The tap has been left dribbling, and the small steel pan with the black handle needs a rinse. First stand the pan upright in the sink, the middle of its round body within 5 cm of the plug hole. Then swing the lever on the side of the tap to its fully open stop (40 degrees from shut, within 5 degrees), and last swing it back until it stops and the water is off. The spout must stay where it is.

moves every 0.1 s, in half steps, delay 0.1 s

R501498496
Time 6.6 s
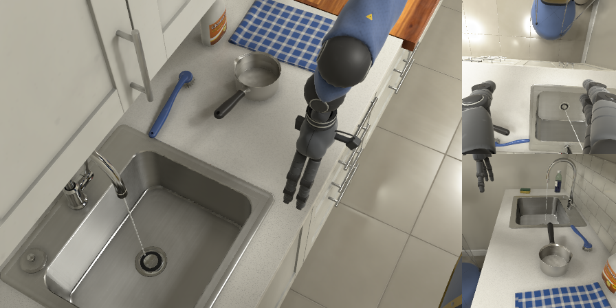C557 R533782423500600500451500413152t500408677i515590678m485590678e592669508

R498502512500496502500e522496505
R495508534501490506500e542502516
R491512563501484510500e572522534
R488518585500478512500e591544547
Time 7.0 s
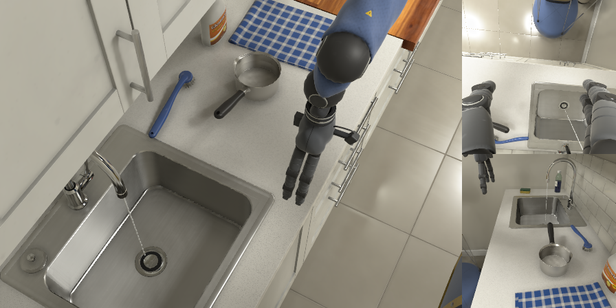C557 R532783428498600500456499410152t500408677i515590678m485590678e596668509

R486522599500476514500e602556548
R484526603500476514500e603556542
R482526602502474516500e604556536
R482524602502474516500e601554530
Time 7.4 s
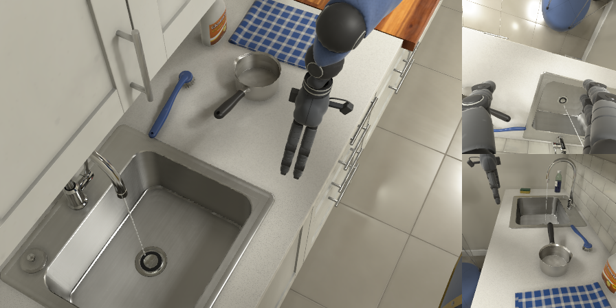C557 R528789450489599498472495404152t500408677i515590678m485590678e615678518

R482522602502474516500
R484522603502474516500
R484524603502476516500
R484524605502476516500e583550511
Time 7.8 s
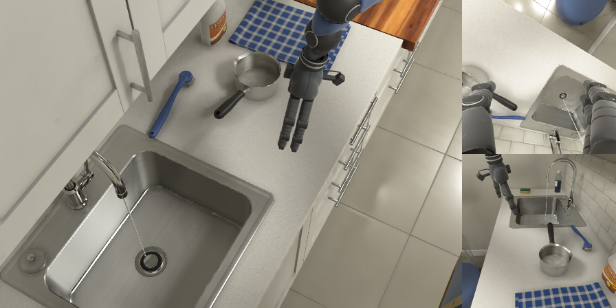C557 R524794471480598494492492401152t500408677i515590678m485590678e634688523

R482524604502474516500e570540506
R482524604504474517500e564538505
R482524604504474517500e554538503
R482522604502476516500e544532502
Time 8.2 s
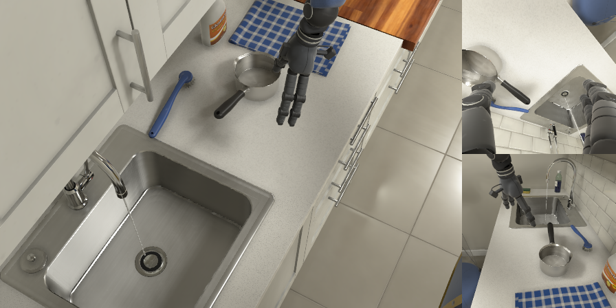C557 R520800494471595490512493401152t500408677i515590678m485590678e647697525

R484524605502476516500
R484524605502474516500
R483524607502474516500
R483522607502476516500
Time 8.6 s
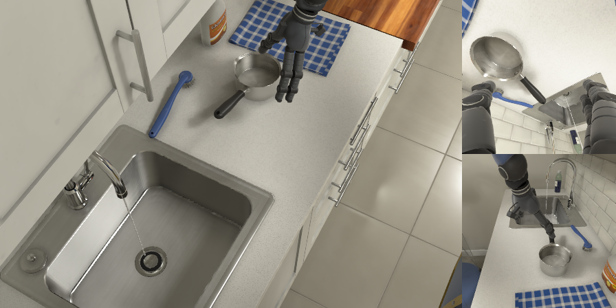C557 R516806516464592483531495405152t500408677i515590678m485590678e654702525

R484522599502478514500e488512502
R484518587502480514500e481510504
R487512569502484512500e479510503
R493510550503488508500e482508502
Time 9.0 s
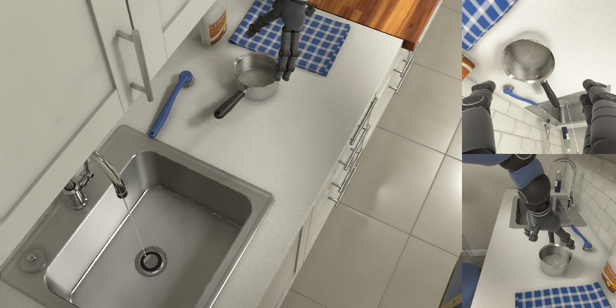C557 R513811536458588476546498411152t500408677i515590678m485590678e652705526

R496504528501492504500
R499498510502498502500
hold
hold
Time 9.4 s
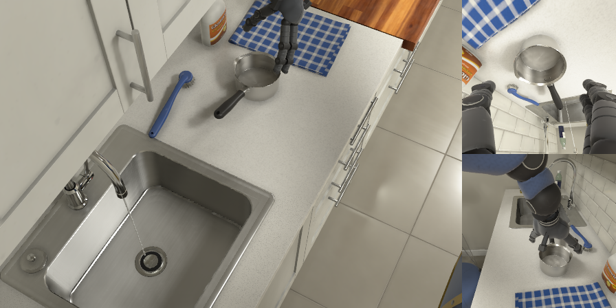C557 R512812542457587475551500414152t500408677i515590678m485590678e649706526

hold
hold
R499496496
R499494494
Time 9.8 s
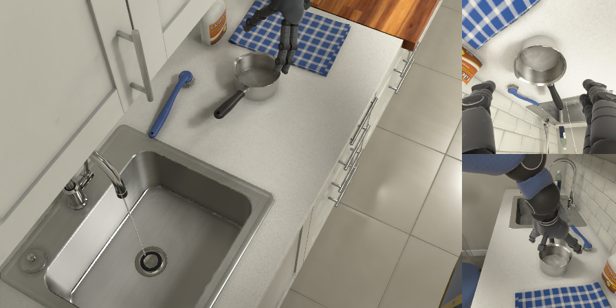C557 R512812542457587475550500414152t500408677i515590678m485590678e650706526

R501494492
hold
hold
hold
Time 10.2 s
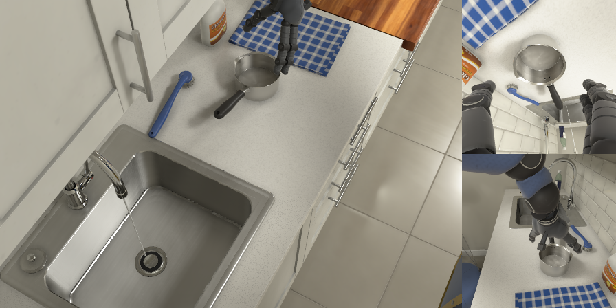C557 R512812541457587475550500413152t500408677i515590678m485590678e650706526

R491514493
R484534488500502500500
R474556482
R472568482500504500500
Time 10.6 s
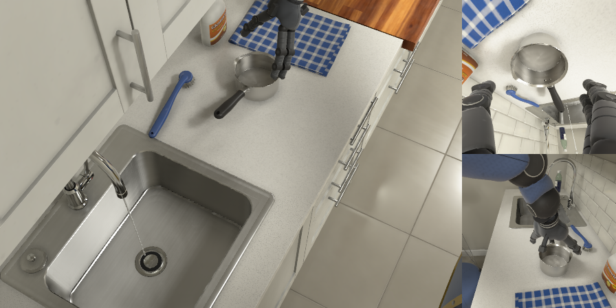C557 R510817540457587475550500413152t500408677i515590678m485590678e648707526

R478570485e461526503
R487562488
R495548493
R499540494
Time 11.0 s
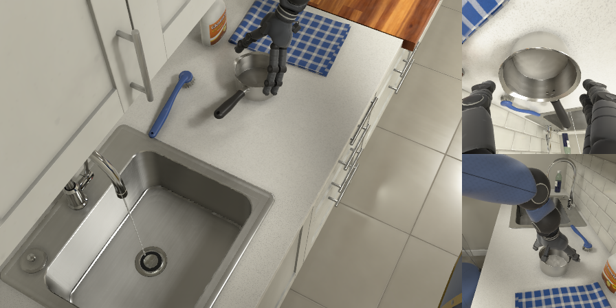C557 R505832537457587475549499413152t500408677i515590678m485590678e641712527

R501528496
R501518496
hold
R500500498
